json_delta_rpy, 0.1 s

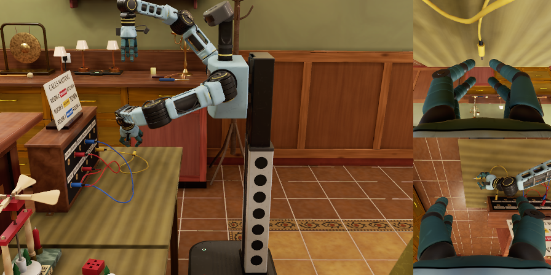R 471 -55 478, 0 0 -100, 0 100 0, 112, tips 19 -66 131, 19 66 131, -19 66 131, -19 -66 131. L 480 -63 78, -2 -62 -79, 100 -3 0, 22, tips 19 19 131, 19 -19 131, -19 -19 131, -19 19 131. Base. Camera 165 1859 749, -2 -95 -32, -100 2 1

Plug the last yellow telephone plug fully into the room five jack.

{"left": {"position": {"x": 0.0, "y": -4.4, "z": -13.0}, "rotation": {"roll": -0.3, "pitch": 0.3, "yaw": 0.8}}}
